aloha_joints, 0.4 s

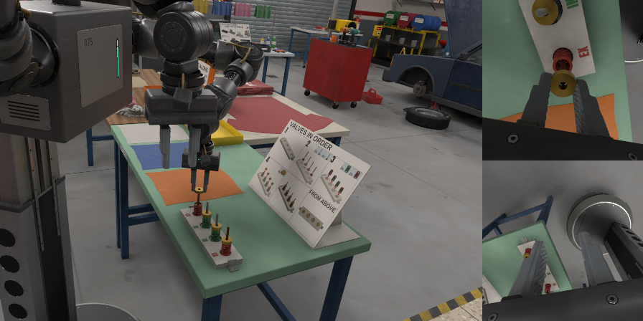R joints 140 40 -126 128 -68 28 -129, 419 -291 412, 0 0 -100, -87 -50 0, 36. L joints 85 20 -116 126 -69 -20 111, 358 156 113, 0 0 -100, -99 -13 0, 25. Torso joints 844. Base. Camera 593 -883 697, -10 91 -41, 98 16 11
[1.475, 0.344, -2.028, 2.193, -1.212, -0.356, 1.934, 0.23, 2.442, 0.706, -2.195, 2.227, -1.179, 0.496, -2.252, 0.33, 0.844, 0.000, 0.000, 0.000]

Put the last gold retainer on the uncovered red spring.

[1.459, 0.344, -2.033, 2.177, -1.207, -0.370, 1.919, 0.00, 2.442, 0.706, -2.195, 2.227, -1.179, 0.496, -2.252, 0.33, 0.844, 0.000, 0.000, 0.000]
